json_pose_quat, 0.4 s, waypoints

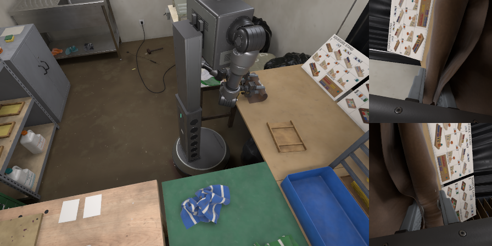R 424 -88 890, 96 -21 -17, 17 -5 98, 29. L 464 50 890, 94 -29 -17, -16 5 -99, 18. Base. Camera -466 -911 1864, 21 60 -77, 93 -37 -4
{"right": {"position": [0.424, -0.088, 0.890], "rotation": [0.498, 0.599, 0.479, 0.405], "gripper": 0.029}, "left": {"position": [0.464, 0.050, 0.890], "rotation": [0.385, -0.455, 0.614, -0.518], "gripper": 0.018}, "base": [0.000, 0.000, 0.000]}

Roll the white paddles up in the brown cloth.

{"right": {"position": [0.408, -0.084, 0.896], "rotation": [0.497, 0.600, 0.479, 0.405], "gripper": 0.045}, "left": {"rotation": [0.386, -0.453, 0.616, -0.516], "gripper": 0.014}}
